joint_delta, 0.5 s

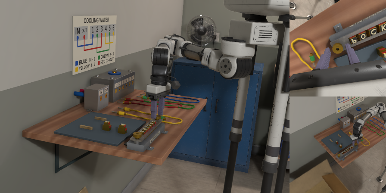R joints 65 95 -86 139 -83 88 117, 552 28 64, -1 0 -100, 68 73 0, 42. Torso joints 659. Base. Camera 847 1292 470, -18 -95 -25, -98 17 6

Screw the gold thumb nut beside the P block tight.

R502543624472620555489537 T502 B500500500
